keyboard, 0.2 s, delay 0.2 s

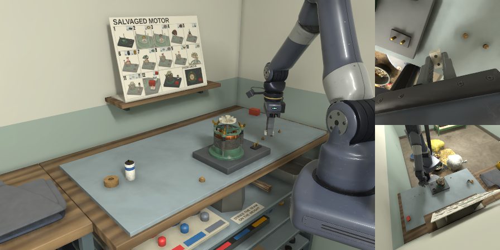R 309 434 1094, -1 100 0, 12 0 99, 19. Base. Camera 514, 0 35 94, 100 0 0

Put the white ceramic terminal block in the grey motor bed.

> a16 r8 s16 q14 x19
